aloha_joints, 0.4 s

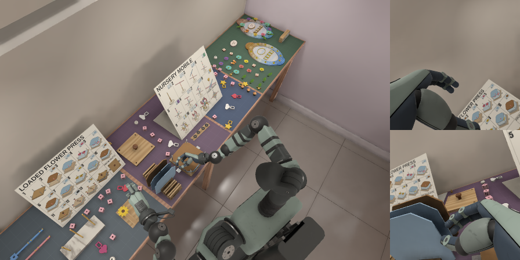R joints 101 19 38 106 -31 30 -2, 512 86 112, 1 94 -33, 100 -3 -5, 11, tips 12 28 104, 20 52 106, 5 51 105, -8 34 55. L joints 148 102 89 139 70 15 -55, 421 370 385, 71 0 -70, -70 0 -71, 63, tips 13 -2 105, 20 -77 105, 5 -77 105, -8 -34 55. Torso joints 672. Base. Camera 29 432 1407, 40 -36 -84, -62 -78 4
[2.589, 1.775, 1.557, 2.427, 1.221, 0.261, -0.961, 0.78, 0.013, -0.002, 0.105, 0.020, -0.077, 0.105, 0.005, -0.077, 0.105, -0.008, -0.034, 0.055, 1.758, 0.324, 0.664, 1.841, -0.537, 0.524, -0.028, 0.14, 0.012, 0.028, 0.104, 0.020, 0.052, 0.106, 0.005, 0.051, 0.105, -0.008, 0.034, 0.055, 0.672, 0.000, 0.000, 0.000]

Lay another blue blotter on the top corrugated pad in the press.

[2.589, 1.775, 1.557, 2.428, 1.221, 0.261, -0.961, 0.78, 0.013, -0.002, 0.104, 0.020, -0.077, 0.105, 0.005, -0.077, 0.106, -0.008, -0.034, 0.055, 1.756, 0.313, 0.657, 1.823, -0.552, 0.508, -0.060, 0.15, 0.012, 0.027, 0.105, 0.020, 0.052, 0.106, 0.005, 0.052, 0.106, -0.008, 0.034, 0.055, 0.672, 0.000, 0.000, 0.000]
